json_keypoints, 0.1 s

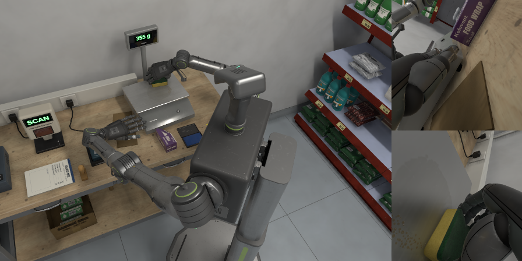R 607 -579 1030, 33 -44 -84, 76 65 -4, 78, tips 17 8 148, 25 104 149, 5 103 149, -15 96 145, -33 99 130. L 641 -221 909, 13 -53 -84, 68 66 -31, 36, tips 66 -123 89, 32 -171 115, 5 -183 121, -21 -173 116, -47 -146 102. Camera -30 691 2230, 19 -63 -76, -94 -35 5
{"right": {"points": [567.2, -526.4, 1130.6, 569.3, -610.5, 1032.1, 644.0, -547.4, 1028.3], "thumb": [17.2, 8.1, 147.6], "index": [25.0, 104.3, 149.1], "middle": [4.6, 103.2, 149.3], "ring": [-14.9, 96.2, 144.8], "little": [-32.6, 99.0, 130.0]}, "left": {"points": [626.3, -158.0, 1010.0, 660.3, -202.6, 900.3, 622.2, -239.5, 917.6], "thumb": [65.9, -123.3, 88.8], "index": [31.9, -170.8, 114.9], "middle": [5.2, -183.0, 121.0], "ring": [-20.9, -172.5, 115.7], "little": [-47.2, -145.7, 101.6]}}

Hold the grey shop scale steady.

{"right": {"points": [545.0, -534.3, 1129.1, 552.8, -613.4, 1030.2, 615.9, -560.3, 1027.1], "thumb": [18.3, 12.7, 147.9], "index": [25.0, 101.6, 149.2], "middle": [4.6, 101.0, 149.2], "ring": [-14.9, 96.0, 144.8]}, "left": {"points": [626.8, -160.6, 1007.5, 661.2, -203.1, 897.4, 625.2, -239.2, 912.9], "thumb": [66.0, -123.0, 89.5], "index": [32.0, -170.9, 114.8], "middle": [4.3, -178.9, 125.1], "ring": [-20.2, -167.8, 121.1]}}
